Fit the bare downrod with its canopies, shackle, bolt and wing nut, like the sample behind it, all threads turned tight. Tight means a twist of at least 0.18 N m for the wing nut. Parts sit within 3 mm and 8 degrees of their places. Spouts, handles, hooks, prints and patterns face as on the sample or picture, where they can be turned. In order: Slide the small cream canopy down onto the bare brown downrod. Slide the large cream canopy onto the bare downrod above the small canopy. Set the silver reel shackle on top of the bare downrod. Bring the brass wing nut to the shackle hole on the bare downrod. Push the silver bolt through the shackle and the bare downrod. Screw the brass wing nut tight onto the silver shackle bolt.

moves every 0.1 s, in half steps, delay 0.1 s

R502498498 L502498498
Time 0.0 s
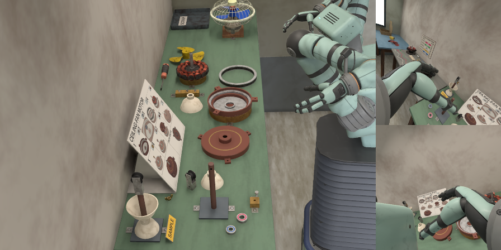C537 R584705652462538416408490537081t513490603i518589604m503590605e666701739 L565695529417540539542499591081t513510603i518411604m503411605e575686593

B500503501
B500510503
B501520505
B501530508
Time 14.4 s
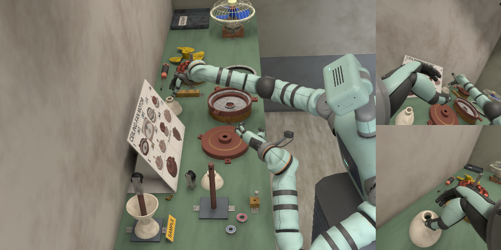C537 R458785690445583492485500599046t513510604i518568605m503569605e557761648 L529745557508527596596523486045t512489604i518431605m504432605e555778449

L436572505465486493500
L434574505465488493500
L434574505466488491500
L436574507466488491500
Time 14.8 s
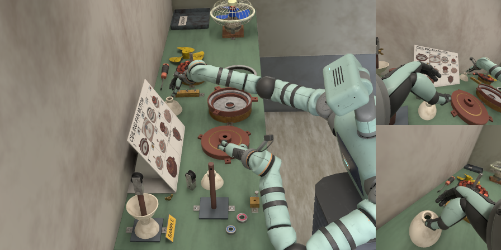C537 R458785690445583492485500599046t513510604i518568605m503569605e557761648 L513763559502551586599514490045t512489604i518431605m504432605e552773452

L439572509464490491500
L443568512464490491500
L451564513464490491500
L466556515467490493500
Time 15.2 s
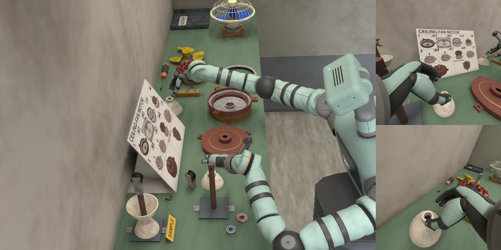C537 R458785690445583492485500599046t513510604i518568605m503569605e557761648 L500780561501572570600504495045t512489604i518431605m504432605e548768460

L478546515471492494500
L490530512481496497500
L499514506e496494517
hold
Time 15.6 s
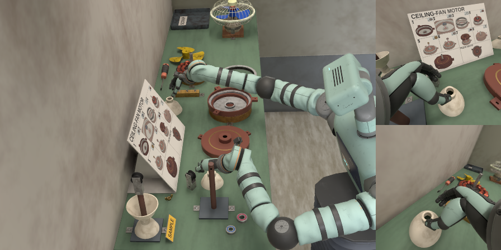C537 R458785690445583492485500599046t513510604i518568605m503569605e557761648 L497788563501581559600500498045t512489604i518431605m504432605e546765467

hold
hold
hold
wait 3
R505492495 L502498500
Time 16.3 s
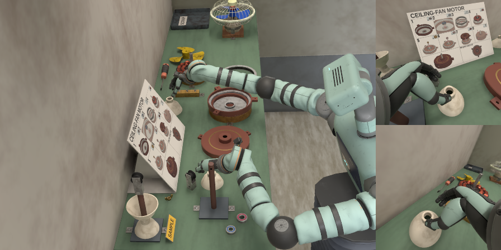C537 R458785690445583492485500599046t513510604i518568605m503569605e557761648 L497788563501581559600500498045t512489604i518431605m504432605e546765467

R507490495
L502496500
R506496497
hold
hold
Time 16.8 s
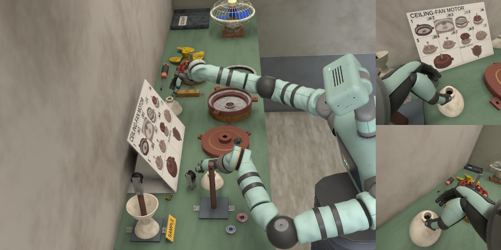C537 R459785689445583492485500599046t513510604i518568605m503569605e558761649 L497788564501581559600500498045t512489604i518431605m504432605e546765468

R502502498 L502504502
R498512498 L503512506500500498500
R494522497 L505520509
R489528495 L506526511
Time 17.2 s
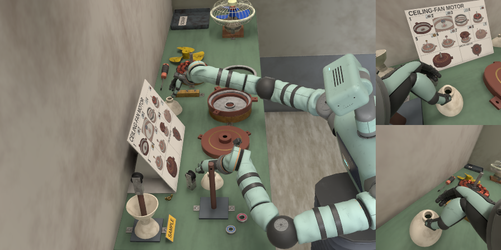C537 R457788689445583491485500599046t513510604i518568605m503569605e557762647 L497791565502581559600500498045t512489604i518431605m504432605e547767469

R491528495 L504526512
R493522495 L503522510
R497512496 L503514506
R501506496 L503506504
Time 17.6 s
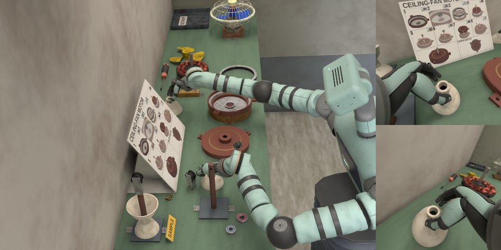C537 R455794689445583491485500599046t513510604i518568605m503569605e554763644 L497797567502581558600500498045t512489604i518431605m504432605e547770471

hold
hold
hold
Rt500507500i500494500m500494500 Lt500494500i500506500m500505500
Rt500512500i500489500m500489500 Lt500488500i500511500m500511500
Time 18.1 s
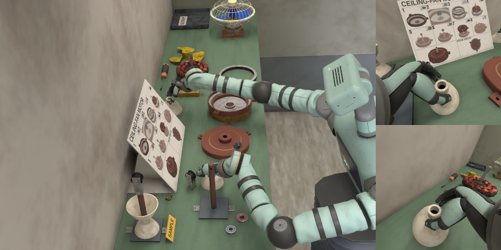C537 R455795689445583492485500599044t513511604i518567605m503568605e553764643 L497797568502581559600500498043t512488604i518433605m504433605e547770472

Rt500512500i500488500m500488500 Lt500488500i500512500m500512500
Rt500511500i500490500m500489500 Lt500490500i500511500m500511500
Rt500503499i500498499m500500499 Lt501497499i500502499m500500499
Rt501511497i500494498m500499498 Lt501488497i500505498m500501499
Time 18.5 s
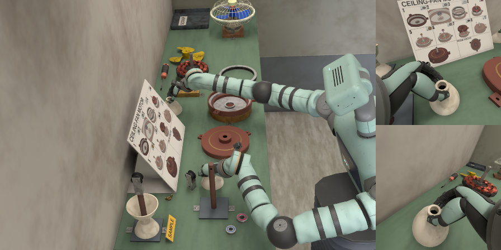C537 R455794689445583492485500599027t513519605i518558606m503558606e553764643 L497797568502581559600500498027t512482605i518442606m503442606e547770472

Rt501519494i499489496m500497497 Lt502480494i499509497m500503498
hold
Rt502519494i499486496m500493498 Lt501487497i499509498m500506499
Rt502518495
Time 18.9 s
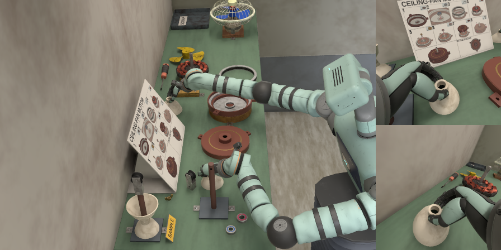C537 R455795689445583492485500599025t513521604i517559605m503559604e553764643 L497797568502581559600500498026t513479604i517441605m503440605e547770472

hold
Lt501485496i500510497m500506498
Lt501482495i500511497m500507498
R504488497 L504490497t501480494i500512497
R504476497 L504478497
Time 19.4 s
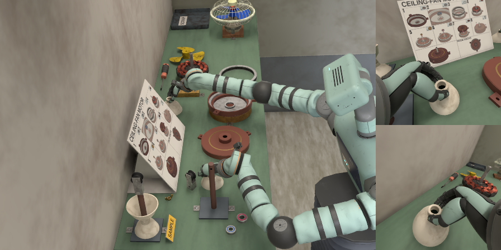C537 R455794689445583492485500599025t513521604i517558605m503558604e553763643 L497797568502581558600500498025t512480604i518442605m503441605e547770472

R508458497499496508500 L503450495502498500500t501484495i499510497m501506498
R510440497497488521500 L503418490t501487497i499508498m501505498
R514430498496482529500 L504398485500498500500
R516426496497480533500 L503392479500496500500e491432491
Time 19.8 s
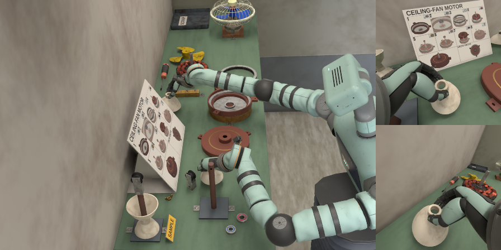C537 R455785689438577487479499598025t513521604i517558605m503558604e560763650 L497784566501581559600499499025t512480604i518442605m503441605e545762470

R515426492497480533500 L504392473
R514422486496480531500 L502394467500498500500
R516422482496480531500 L501396465500496500500
R517424477496480531500e536492523 L503396463
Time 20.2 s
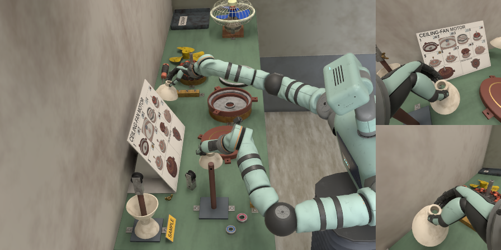C537 R457768687424560475465495594025t513521604i517558605m503558604e570762657 L497762561500581559600499501026t512480604i518442605m504441605e545747467

R520424471496480531500 L505396461500498500500
R521424465496480531500 L504396459500496500500
R522424458494478531500 L502398455
R523426450494478531500 L503402449500496500500
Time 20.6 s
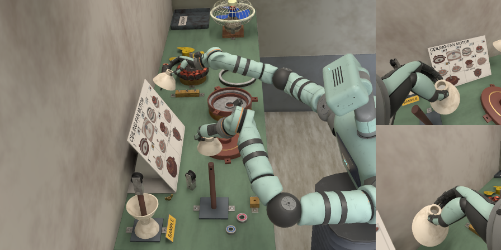C537 R460752680417541461453488588025t513521604i517558605m503558604e578760662 L497739552498581559600499504026t512480604i518442605m504441605e546734463

R522430442494478531500 L504422439500494500500
R523432436496478529500 L504452427500494500500
R524436428496478529500i500486496m501495499 L503500433500494500500
R525438420494476529500 L502558455
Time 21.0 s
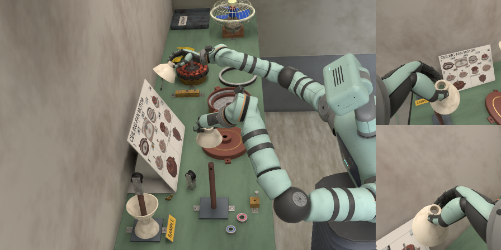C537 R465736667418520447443479580025t513521604i517558605m503558604e582762663 L497726539496581559600499508026t512480604i518442605m504441605e550729454

R525442416494476529500 L503590477500496500500t502485496i500509498
R524448414496478529500 L503592490
R524450410496478527500 L503574495t502484496
R525454408496478527500 L504550497
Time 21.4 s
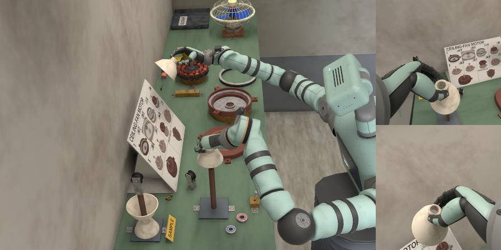C537 R470724648426501433436469570025t513521604i518558605m504558605e581768662 L497745534494581559599499510025t512480604i518442605m504441605e550741447

R525458404496476527500 L504528497
R525462402495476525500 L504516499
R523464402495478525500 L502506500
R521468406497478525500 L502500498
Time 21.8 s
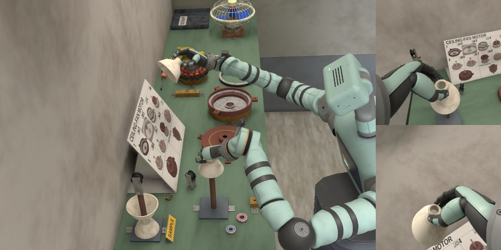C537 R475715627439486422432458560025t513521604i518558605m504558605e575774657 L497751534494581559599499510025t512479604i518442605m504441605e550744446

R519476419499480520500
R515482437498486514500
R512486456497490510500
R509490475
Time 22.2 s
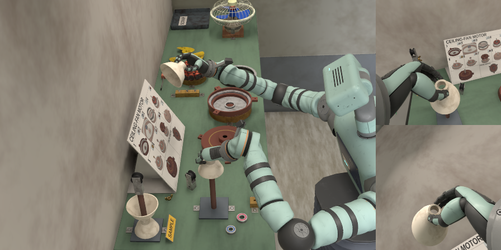C537 R478711612452477415431450553025t513521604i518558605m504558605e571776654 L497751534495581559599499510025t512479604i518442605m504441605e550744446

R506494487500498502500
hold
hold
hold
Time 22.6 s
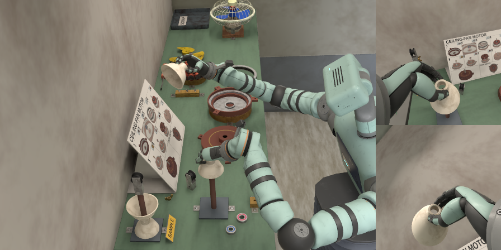C537 R479710610454476415431449552025t513521604i518558605m504558605e570776654 L497751534495581559599499510025t512479604i518442605m504441605e550744446

L504500501496500501500
L505504503492500499500
L505508503492500499500
L504514501494500501500
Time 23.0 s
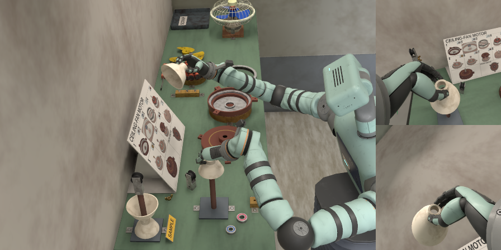C537 R479710610454476415431449552025t513521604i518558605m504558605e570776654 L497752535495583556599499510025t512479604i518442605m504441605e550743448

L504522499
L502530498
L502546498
L504564497
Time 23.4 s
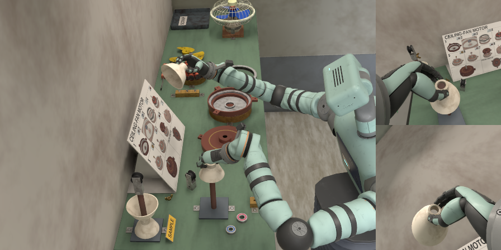C537 R479710610454476415431449552025t513521604i518558605m504558605e570776654 L497759535494584554599500510025t512479604i518442605m504441605e550748447

L504572497
L502572498
L502574498
L504574497
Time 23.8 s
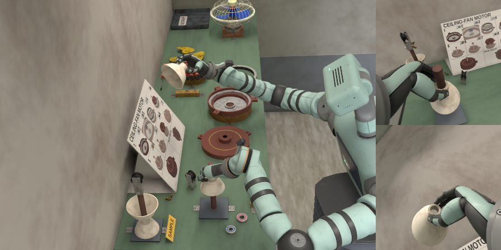C537 R479710610454476415431449552025t513521604i518558605m504558605e570776654 L497775535495584554599500510025t513479604i518442605m504441605e551759446

L504570497
L502566498
Rt503519494 L502550498
L502532498
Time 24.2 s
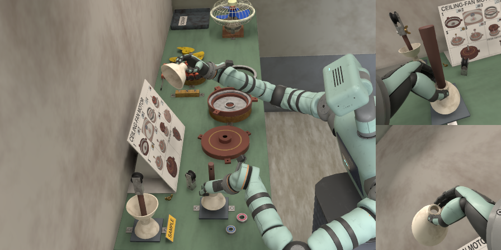C537 R479710610454476415431449552025t513521604i518558605m504558605e570776654 L497791535495584554599500510025t513479604i518442605m504441605e553768445

L502518498
L504508497
L504502497
hold
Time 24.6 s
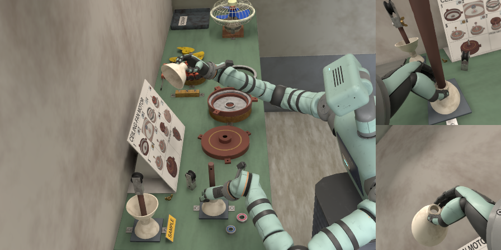C537 R479710610454476415431449552025t514521604i518558605m504558605e570776654 L498795535494584554599500510025t513479604i518442605m504441605e554770445

hold
R504494483503494506500 Lt501488497i499508498m500504499
R505496479504490512500 Lt500496499i500503499m500501499
R508502469502488518500 Lt500501500i500499500m500499500
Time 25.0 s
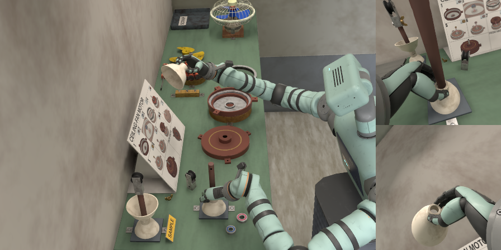C537 R478710608457476413431446549025t514521604i518558605m504558605e573766659 L498795535495584554599500510026t513480604i518442605m504441605e554770445

R513504446505482523500 Lt500501500i500499500m500499500
R514506423506480527500 Lt500502500i500498500m500498500
R516506409506480527500 Lt500502500i500498500m500497500
R517506403506482525500 Lt500506500i500494500m500494500
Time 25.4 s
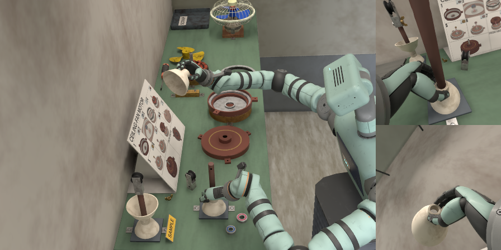C537 R481712595473472408437433539025t514521604i518558605m504558605e567763655 L498795535494584554599500510030t513482604i518440605m503439605e554770445

R516504401505482523500 Lt500507500i500493500
R514504401505482523500 L505488489m500496500
R512504401505484523500 L505474475502498500500i499498500
R508504402505484523500 L505452453512494502500
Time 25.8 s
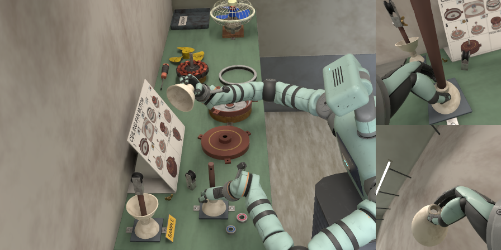C537 R484714574491472404446421528025t514521604i518558605m504558605e555767645 L498794533494584554599500511043t512488604i518433605m503433605e554769443

R505502406506482525500 L507432434525490505500
R501500419503482524500 L504422431533486505500
R495500436503486520500 L503416437535486505500
R495498462502492514500 L501412447535488505500
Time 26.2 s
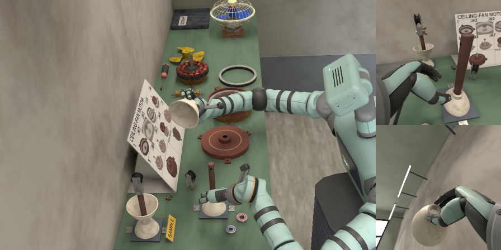C537 R484715555509475404458411519025t514521604i518558605m504558605e545765631 L498779520486572568598500519044t512489604i518433605m503433605e563766429

R497496482501496506500 L498410454535490505500
L497410462535490505500
Rt501519494 L496410468535492503500
L492412473537492503500
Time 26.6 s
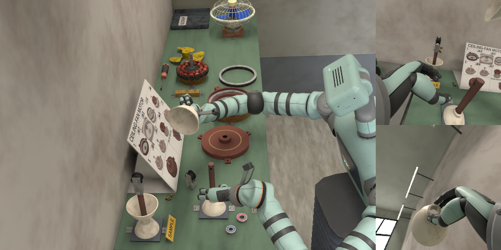C537 R484715551513476404462409517025t514521604i518558605m504558605e543764628 L497759511478551583596497527044t512489604i518433605m503433605e568763422

L491412479537492503500
L492416487537494503500
L491418493537496503500
L490422499537498503500
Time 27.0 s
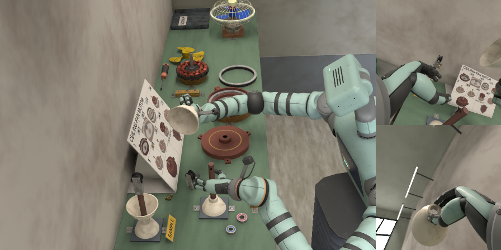C537 R483715551513476404461409518025t514521604i518558605m504558605e543764629 L494740507473526593595491530044t512489604i518433605m503433605e568762422

L491426505537498503500
L492432515538498501500
L491440523538500501500
L492448531536502501500
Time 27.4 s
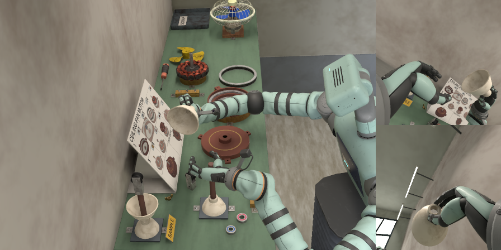C537 R483715551512476404461409518025t514521604i518558605m504558605e543764629 L492724509472498596595483527044t512489604i518433605m503433605e563764428

L494456541536502501500
L495468549535504501500
L497478549529504502500
L499486535516502502500
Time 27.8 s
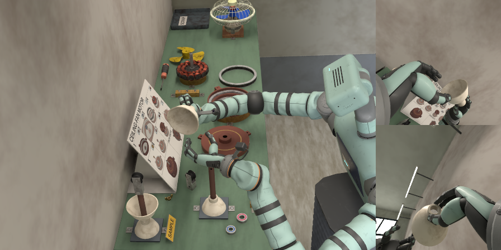C537 R483715551512476404461409518025t514521604i518558605m504558605e543764629 L490715518475473593595477519044t512489604i518433605m503433605e557771440

R504496497 L502494518
L505496505
L504496501
hold
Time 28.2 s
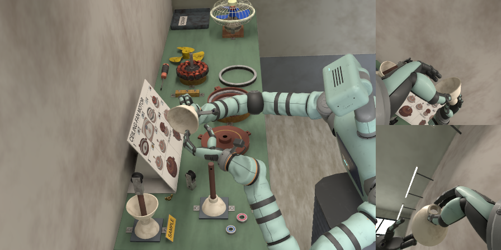C537 R483715551512476404461409518025t514521604i518558605m504558605e543764628 L489714522476469592596477518044t512489604i518433605m503433605e555772443

hold
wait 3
R502498502
hold
hold
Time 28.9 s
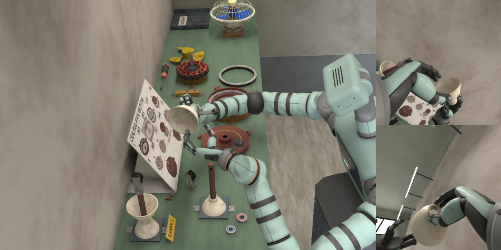C537 R483716551512476404461409518025t514521604i518558605m504558605e543764629 L489714522476469592596477518044t512489604i518433605m503433605e555772443

hold
R504496499 L505496507500498500500t500494500i500506500m500505500
L506494517t500488500i500511500m500511500
L506490529500496500500t500496500i500502500m500501500
L505490538t501490498i500505499m500502499
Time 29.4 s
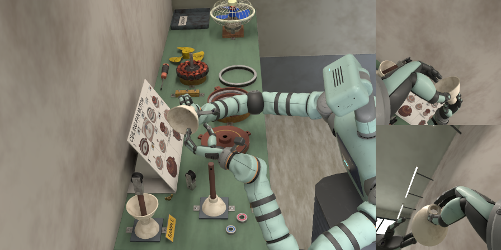C537 R483716551512476404461409518025t514521604i518558605m504558605e543764629 L490713525474469592595477519030t513482604i518440605m503439605e554772447

L505492538t500498500i500504500m500504500
L504492530500498502500t500497500m500504500e490512544
L501494520t500499501m500504501e493514537
L502496514500500500500t500497500i500502500m500501500e495506521
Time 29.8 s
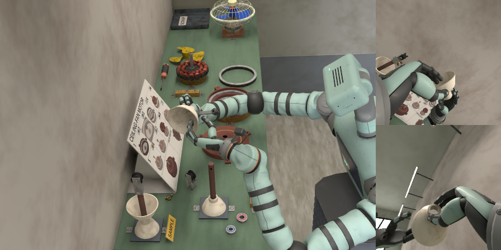C537 R483715551512476404461409518025t514521604i518558605m504558605e543764629 L490712532473469591595477521023t513478604i518444605m503442605e551774455

Lt501489497i500508498m500504499
Lt500498500i500502500m500501500
Lt500503500i500498500m500501500
Lt499505502i500496501
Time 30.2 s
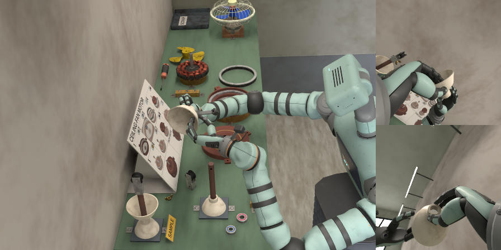C537 R483716551512476404461409518025t514521604i518558605m504558605e543764629 L490712534473469591595477520014t513473603i518448605m503444605e551774456

Lt500500501i500502500m500502500
L502498500t500496500i500504500m500504500
Lt500494500i500505500m500504500
Lt500495500i500504500m500504500
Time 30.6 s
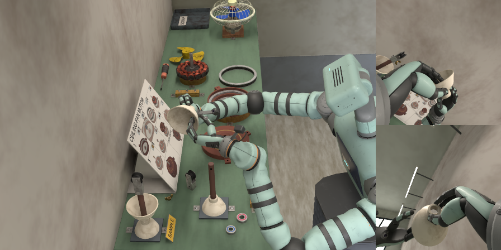C537 R483716551512476404461409518025t514521604i518558605m504558605e543764629 L490712534473469591595477520013t513474604i518448605m503447605e551774456

Lt500496500i500505500m500504500
Lt500495500i500505500m500504500
Lt500495500i500505500m500505500
Lt500495500i500505500m500505500
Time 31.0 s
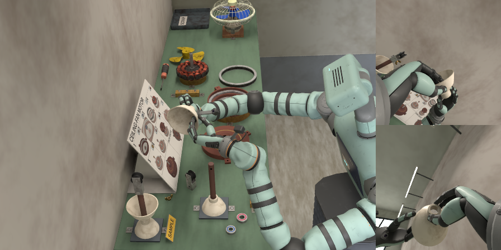C537 R483716551512476404461409518025t514521604i518558605m504558605e543764629 L490712534473469591595477520003t513468605i518454606m503452605e551774456

Lt499500500i500501500m500505500
Lt500497499i500503499m500500499
Lt501485494i499510496m500503498
Lt503473487i498517492m500506496
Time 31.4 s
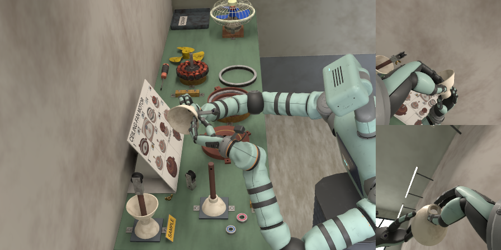C537 R483716551512476404461409518025t513521604i518558605m504558605e543764629 L490712534473469591595477520000t513468605i518455606m503455605e551774456

Lt504467481i498522488m501510495
hold
Lt504469482
hold
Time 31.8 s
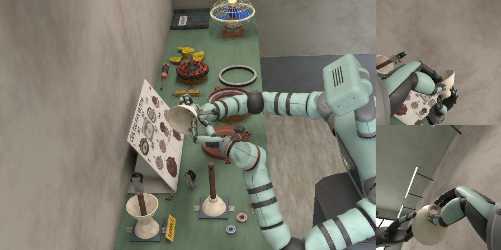C537 R483716551512476404461409518025t513521604i518558605m504558605e543764629 L490712534473469591595477520000t514465604i518456606m505455605e551774456

hold
Rt501510498i500493499m500497500
Rt499500500i500499500m500499500
Rt500499500i500501500m500501500
Rt500499500i500501500m500502500
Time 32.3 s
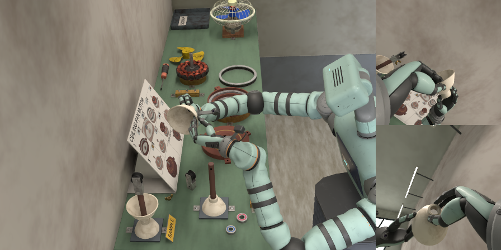C537 R483716551512476404461409518028t512519604i518560606m504559606e543764629 L490712534473469591595477520000t514465604i518456606m505455605e551774456

Rt500499500i500502500m500503500
Rt500498500i500503500m500503500
Rt500492500i500507500m500507500
Rt500493500
hold
